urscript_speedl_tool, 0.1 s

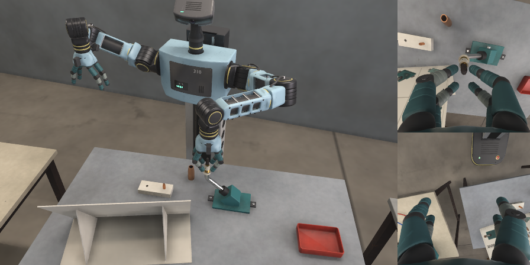R -426 645 1102, 0 100 0, 94 0 -35, 112, tips 19 -66 131, 19 66 131, -19 66 131, -19 -66 131. L 38 768 766, 0 100 0, 100 0 -1, 18, tips 18 17 131, 19 -17 131, -19 -17 131, -19 17 131. Base. Camera 972, 1 63 77, 100 -1 0

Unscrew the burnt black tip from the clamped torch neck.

speedl(in_tool([0.000, 0.000, 0.000, 0.00, 0.00, 0.00]), a=5) # right
rq_move(0) # right
set_thumb([0.000, 0.000, 0.000]) # right
set_index([0.000, 0.000, 0.000]) # right
set_middle([0.000, 0.000, 0.000]) # right
set_ring([0.000, 0.000, 0.000]) # right
speedl(in_tool([0.007, -0.033, 0.005, -0.01, 0.01, 2.09]), a=5) # left
rq_move(214) # left
set_thumb([0.000, 0.000, 0.000]) # left
set_index([0.000, 0.000, 0.000]) # left
set_middle([0.000, 0.000, 0.000]) # left
set_ring([0.000, 0.000, 0.000]) # left
set_base([0.000, 0.000, 0.00])
